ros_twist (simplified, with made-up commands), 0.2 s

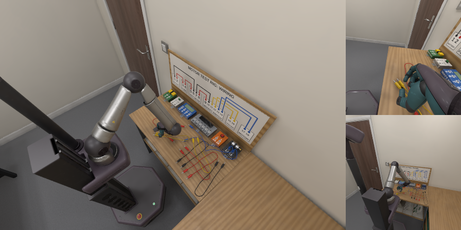R 389 22 908, -38 17 -91, 39 92 1, 10, tips 17 29 107, 18 65 108, 6 44 74, -10 40 66, -22 39 59. Base. Camera 174 -523 1862, 33 50 -80, 78 -62 -7

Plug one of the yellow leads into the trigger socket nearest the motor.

twist: {linear: {x: 0.018, y: 0.059, z: -0.038}, angular: {x: -0.07, y: -0.30, z: 1.17}}
gripper: {position: 0.011}
thumb: {thumb_x: 0.000, thumb_y: 0.000, thumb_z: 0.000}
index: {index_x: 0.000, index_y: 0.000, index_z: 0.000}
middle: {middle_x: 0.000, middle_y: 0.000, middle_z: 0.000}
ring: {ring_x: 0.000, ring_y: 0.000, ring_z: 0.000}
little: {little_x: 0.000, little_y: 0.000, little_z: 0.000}
cmd_vel: {linear: {x: 0.000, y: 0.000}, angular: {z: 0.00}}
